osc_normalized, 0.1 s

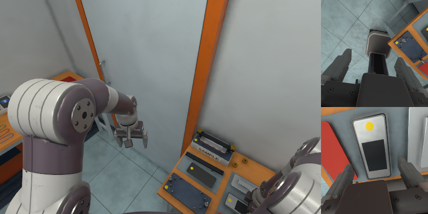R 244 -391 56, 0 1 -100, 83 -55 0, 94. L 390 136 326, 0 0 -100, 0 -100 0, 94. Base. Camera 24 2 898, 72 4 -69, 5 -100 0

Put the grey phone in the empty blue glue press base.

[0.008, 0.016, -0.051, 0.000, 0.000, 0.000, -1.00, 0.000, 0.000, 0.000, 0.000, 0.000, 0.000, -1.00, 0.000, 0.000, 0.000]
